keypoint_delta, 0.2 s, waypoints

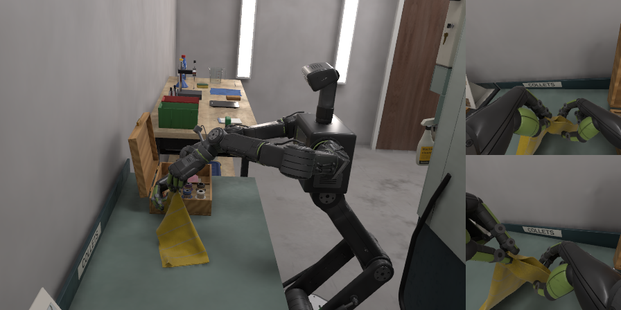R -178 682 1299, 22 64 -73, -96 2 -27, 31, tips 15 23 124, 24 69 125, 6 69 125, -10 40 66, -21 39 59. L -155 599 1271, -24 95 21, 81 8 59, 0, tips 13 -38 125, 24 -48 125, 6 -49 126, -10 -43 56, -22 -41 51. Base. Camera 792, 2 35 94, 100 -7 0

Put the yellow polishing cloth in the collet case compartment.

R499500500495501499510500503t500504500i500495500m500495500r500500500l500500500 L500500500t507465483i494516492m499517490r500500500l501501501 B500500500
